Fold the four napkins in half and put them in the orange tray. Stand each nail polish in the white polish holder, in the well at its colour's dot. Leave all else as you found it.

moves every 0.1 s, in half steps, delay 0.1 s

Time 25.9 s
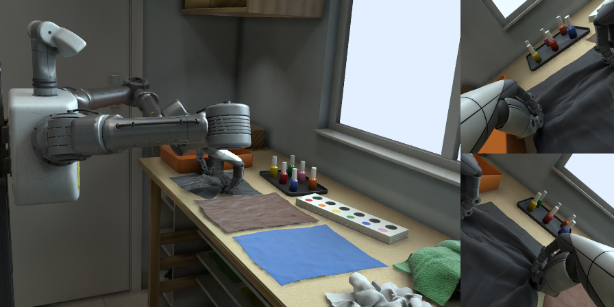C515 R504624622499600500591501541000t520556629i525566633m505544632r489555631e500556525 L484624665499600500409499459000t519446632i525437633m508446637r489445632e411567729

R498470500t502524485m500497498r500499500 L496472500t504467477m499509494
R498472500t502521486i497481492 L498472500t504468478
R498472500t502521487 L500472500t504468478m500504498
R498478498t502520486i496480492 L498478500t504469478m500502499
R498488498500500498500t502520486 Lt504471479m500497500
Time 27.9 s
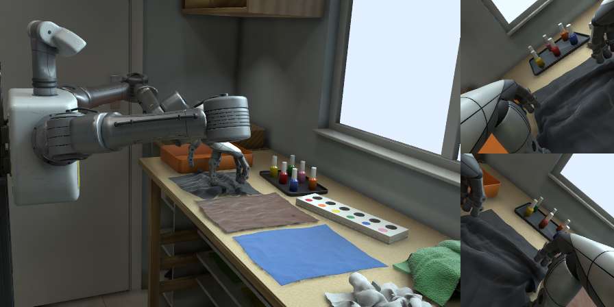C515 R503618622500600500591500541073t511506633i525596636m506595635r488596632e499551525 L484618665499600500409499459074t511495633i526403636m506405635r489404631e410562729

L496500496
R496502498 L496500496
L498502498
R496502500 L498502498
hold
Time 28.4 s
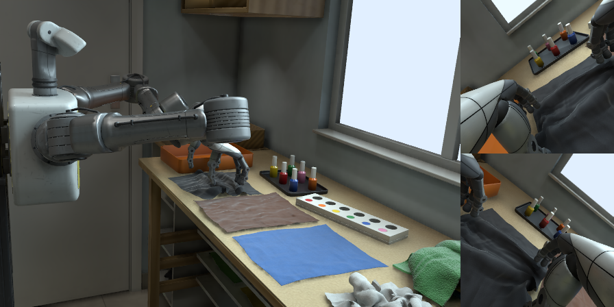C515 R502618622500600500591500541072t511506633i525595635m506595635r488596632e499552525 L483619664499600500409499459073t511494633i525404636m506405635r489404631e411563729

R496502500 L496500496
R496502498 L496502496
hold
R498502498 L498502498
L498502498
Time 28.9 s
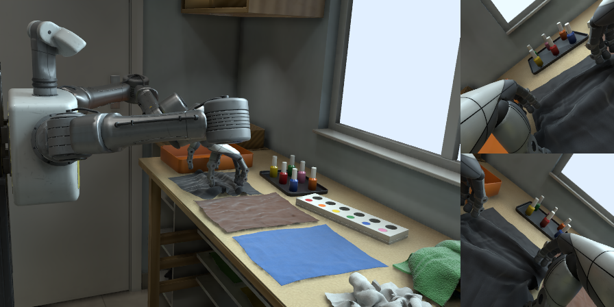C515 R502619622500600500591500540072t511506633i525595635m506595635r488596632e499552525 L483619664499600500409499459073t511494633i525404636m506405635r489404631e411564729

R496502500 L498502496
R496506500 L496506498
R498512500 L496512498
R498516500 L498516500
R498516498 L500516498
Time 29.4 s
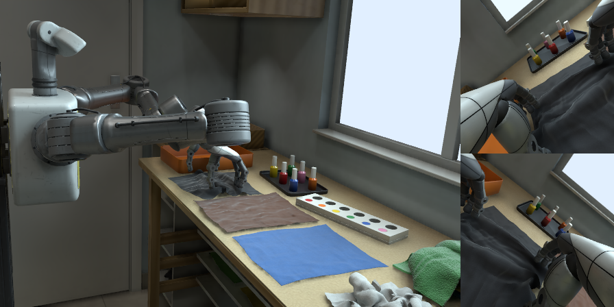C515 R501622622500600500591500541072t511506633i525595635m506595635r488596632e500554525 L483622664499600500409499459073t511494633i525404636m506405635r489404631e411566729

R498514498 L500514498
R498510500 L498510498
R498508500 L498508500
R500506498 L498506500
R500504498 L498504500
